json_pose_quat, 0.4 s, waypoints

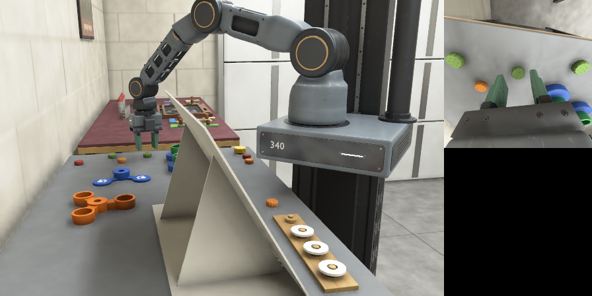R 57 -569 41, 0 0 -100, -87 50 0, 43. Base. Camera 1015 325 360, -82 -52 -25, -53 85 -1
{"arm": {"position": [0.057, -0.569, 0.041], "rotation": [0.001, 0.500, -0.866, 0.001], "gripper": 0.043}, "base": [0.000, 0.000, 0.000]}

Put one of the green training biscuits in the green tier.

{"arm": {"position": [0.057, -0.569, 0.021], "rotation": [0.002, 0.500, -0.866, 0.002]}}
